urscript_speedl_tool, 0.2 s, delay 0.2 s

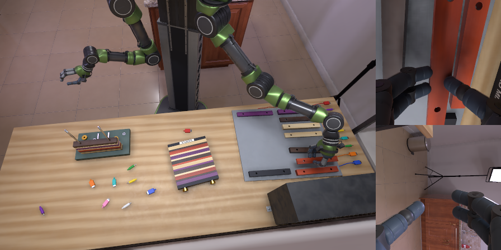R -717 954 808, -90 26 -36, -24 -97 -10, 34, tips 0 -26 146, 12 25 146, -12 25 146. L 622 996 342, -1 99 -10, 8 -10 -99, 14, tips 0 15 143, 12 -16 145, -12 -16 145. Base. Camera 1923, 0 88 47, 100 0 0

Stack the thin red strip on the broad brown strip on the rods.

speedl(in_tool([0.000, 0.000, 0.000, 0.00, 0.00, 0.00]), a=5) # right
rq_move(186) # right
set_thumb([0.000, 0.000, 0.000]) # right
set_index([0.000, 0.000, 0.000]) # right
set_middle([0.000, 0.000, 0.000]) # right
speedl(in_tool([-0.186, 0.172, -0.173, -1.22, 0.06, 0.17]), a=5) # left
rq_move(255) # left
set_thumb([0.000, 0.000, 0.000]) # left
set_index([0.000, 0.000, 0.000]) # left
set_middle([0.000, 0.000, 0.000]) # left
set_base([0.000, 0.000, 0.00])
